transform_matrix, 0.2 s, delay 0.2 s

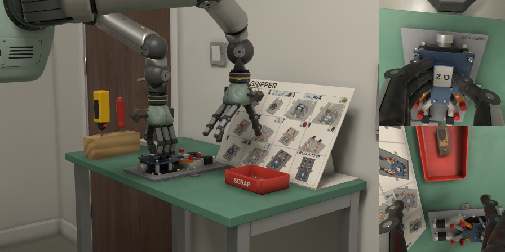R 622 -279 133, 0 0 -100, -100 5 0, 126, tips 0 -76 145, 23 102 129, 0 74 147, -23 102 129. L 487 -73 63, -1 0 -100, 5 100 0, 31, tips 0 27 145, 23 -22 147, 0 -22 147, -23 -22 147. Base. Camera -473 -1365 414, 63 76 -17, 77 -64 0
right matrix: -0.046 -0.999 -0.002 0.622 -0.999 0.046 0.001 -0.279 -0.001 0.002 -1.000 0.133; gripper: 0.126; thumb: 0.000 -0.076 0.145; index: 0.023 0.102 0.129; middle: 0.000 0.074 0.147; ring: -0.023 0.102 0.129
left matrix: -0.999 0.048 -0.006 0.487 0.048 0.999 0.002 -0.073 0.007 0.002 -1.000 0.063; gripper: 0.031; thumb: 0.000 0.027 0.145; index: 0.023 -0.022 0.147; middle: 0.000 -0.022 0.147; ring: -0.023 -0.022 0.147
base: 0.000 0.000 0.000

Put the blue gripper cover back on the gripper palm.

right matrix: -0.045 -0.999 -0.003 0.622 -0.999 0.045 0.001 -0.279 -0.001 0.003 -1.000 0.133; thumb: 0.000 -0.075 0.145; middle: 0.000 0.073 0.147
left matrix: -0.999 0.048 -0.007 0.487 0.048 0.999 0.001 -0.073 0.007 0.001 -1.000 0.063; gripper: 0.044; thumb: 0.000 0.033 0.145; index: 0.023 -0.031 0.147; middle: 0.000 -0.029 0.147; ring: -0.023 -0.032 0.147
